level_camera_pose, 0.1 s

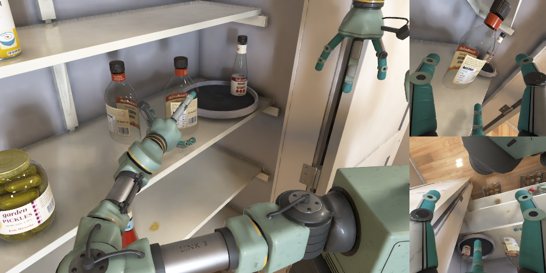R 344 247 707, 0 100 0, -99 0 -11, 142, tips 0 -82 147, 71 41 147, -71 41 147. L -66 411 792, 28 2 96, 47 -87 -13, 142, tips 0 82 146, 71 -41 146, -71 -41 146. Camera 509, 1 51 86, 100 -2 0
R586562427500600500401500489142t500500500i500500500m500500500 L483603448528502596547413487142t500500500i500500500m500500500

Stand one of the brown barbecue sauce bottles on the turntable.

L485603461538503592545412484142
